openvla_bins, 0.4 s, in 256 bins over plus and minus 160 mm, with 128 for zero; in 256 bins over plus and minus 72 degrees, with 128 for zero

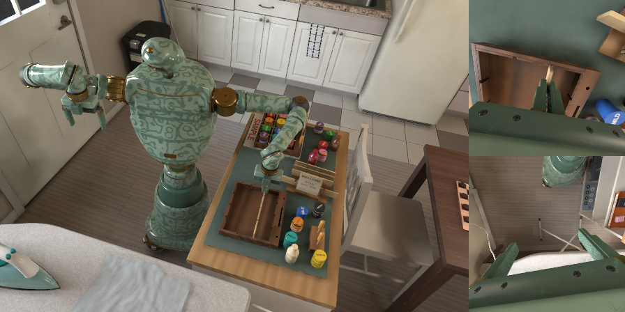R -548 -120 1227, -6 71 70, 99 12 -3, 110. L 132 144 1400, -6 71 70, 97 22 -14, 4. Base. Camera 1149, 6 -71 -70

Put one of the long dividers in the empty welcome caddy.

128 128 128 128 128 128 255 127 137 137 128 128 128 0 128 128 128
